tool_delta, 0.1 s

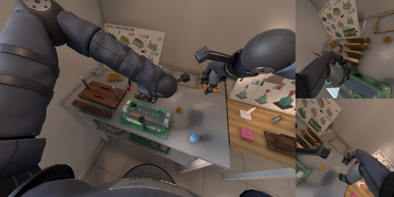R 221 301 290, 1 100 -1, 19 0 98, 36, tips 15 21 124, 24 73 125, 7 72 125, -10 40 66, -21 39 59. L 14 426 326, 0 100 0, 46 0 -89, 20, tips 15 -28 124, 24 -62 126, 6 -63 125, -10 -40 64, -21 -39 58. Base. Head 6 52. Camera 542, 0 79 61, 100 0 0

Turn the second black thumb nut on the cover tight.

R500500500500500500501t500500500i500500500m500500500r500500500l500500500 L500500499500500554485t501488497i499507498m500504498r500500497l501500498 B500500500
